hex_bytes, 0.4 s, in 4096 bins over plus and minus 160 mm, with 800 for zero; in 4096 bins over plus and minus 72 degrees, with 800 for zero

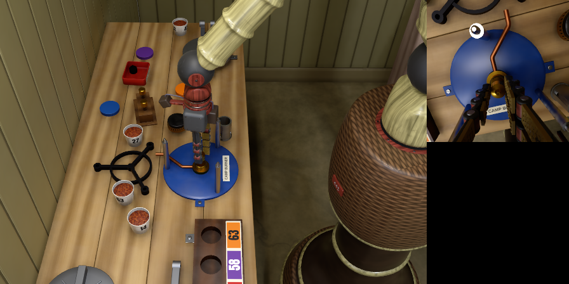R -32 958 851, 1 100 0, 20 0 98, 23. Camera 1030, 0 73 68, 100 0 0

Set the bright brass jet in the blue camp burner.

7F67FF873800800800E50
